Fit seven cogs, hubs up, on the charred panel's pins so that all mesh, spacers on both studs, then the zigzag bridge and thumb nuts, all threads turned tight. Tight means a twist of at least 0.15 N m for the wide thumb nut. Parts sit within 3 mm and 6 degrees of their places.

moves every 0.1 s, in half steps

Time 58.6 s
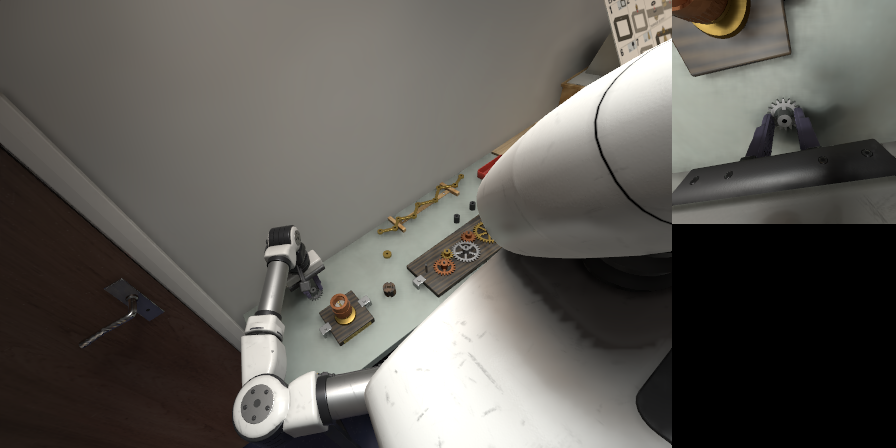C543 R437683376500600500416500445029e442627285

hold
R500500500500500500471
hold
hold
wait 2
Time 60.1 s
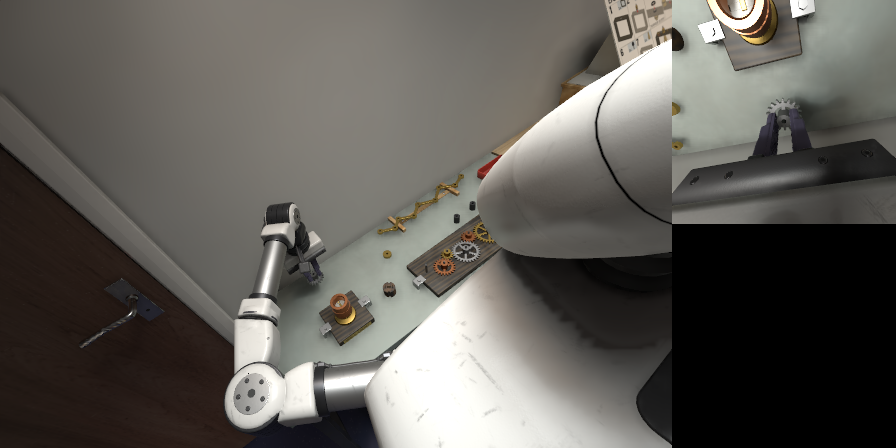C543 R444665378500600500415500447017e442619287

R599464528498504499500
R608484532
R612496533500504500500
R613500531501504498500
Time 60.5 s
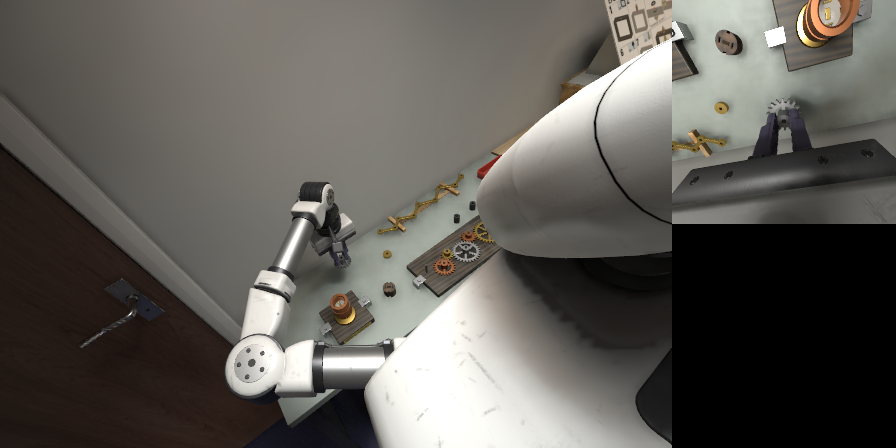C543 R466662385499600500414499449017e442614296

R613500531
R612500533500504497500
R612500533
R612500533500504500500
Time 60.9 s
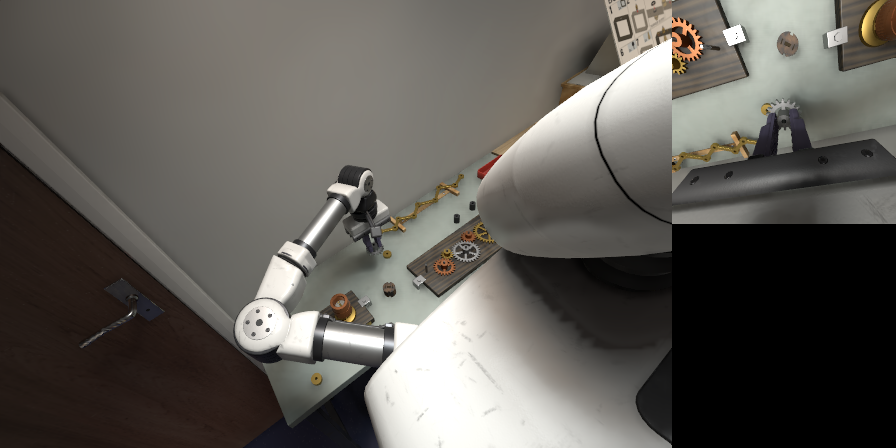C543 R489662391500600500413500451017e443612311

R612500533500504500500
R612500533
R612500533500504500500
R611498532
